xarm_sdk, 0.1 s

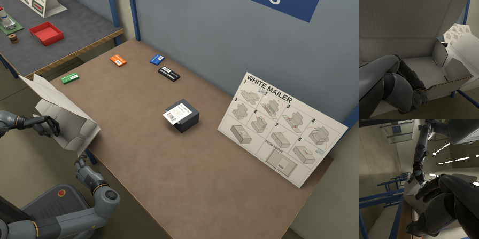R 341 -269 883, 46 65 -60, -45 76 48, 54, tips 17 17 126, 27 84 126, 6 91 125, -17 93 121. L 310 3 879, 24 -70 -68, -95 -1 -32, 0, tips 17 -35 123, 24 -48 124, 6 -52 124, -13 -52 118. Base. Camera 285 -877 1811, 42 46 -78, 74 -68 0
right.set_servo_cartesian([341.2, -269.5, 882.8, 141.4, 39.8, -176.5])
right.set_gripper_position(477)
right.move_thumb(17.0, 17.2, 125.7)
right.move_index(27.0, 84.4, 125.8)
right.move_middle(5.6, 90.7, 124.8)
right.move_ring(-16.7, 93.3, 121.2)
left.set_servo_cartesian([310.4, 3.5, 878.5, -154.6, -41.5, -106.9])
left.set_gripper_position(0)
left.move_thumb(16.8, -35.3, 123.0)
left.move_index(23.5, -47.8, 123.8)
left.move_middle(5.6, -51.5, 124.1)
left.move_ring(-13.1, -52.0, 118.2)
base.move(0.0, 0.0, 0.0)

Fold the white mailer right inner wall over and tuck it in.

right.set_servo_cartesian([350.1, -247.0, 911.3, 140.1, 41.7, -175.7])
right.set_gripper_position(344)
right.move_thumb(16.6, 19.2, 123.4)
right.move_index(25.9, 74.6, 124.7)
right.move_middle(5.6, 73.1, 124.3)
right.move_ring(-15.3, 74.5, 120.7)
left.set_servo_cartesian([310.2, 3.9, 876.5, -155.2, -41.5, -106.9])
left.move_thumb(23.3, -69.9, 106.0)
left.move_index(21.5, -23.2, 108.7)
left.move_middle(5.6, -48.8, 122.9)
left.move_ring(-13.0, -50.0, 117.3)
